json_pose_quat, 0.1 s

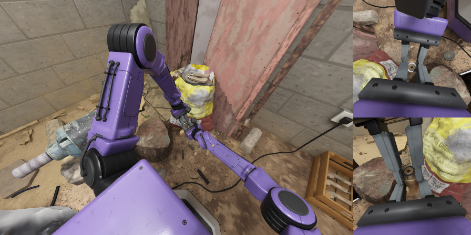R 479 336 371, 28 84 -46, 96 -20 22, 33. L 470 335 412, 13 -38 -92, -95 21 -22, 24. Camera 106 55 981, 47 46 -75, 70 -72 0
{"right": {"position": [0.479, 0.336, 0.371], "rotation": [0.248, -0.625, -0.584, -0.455], "gripper": 0.033}, "left": {"position": [0.470, 0.335, 0.412], "rotation": [0.066, 0.599, -0.775, 0.193], "gripper": 0.024}}

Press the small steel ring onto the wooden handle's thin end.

{"right": {"position": [0.478, 0.336, 0.375], "rotation": [0.253, -0.622, -0.581, -0.460], "gripper": 0.023}, "left": {"position": [0.468, 0.334, 0.414], "rotation": [0.067, 0.600, -0.773, 0.193], "gripper": 0.000}}
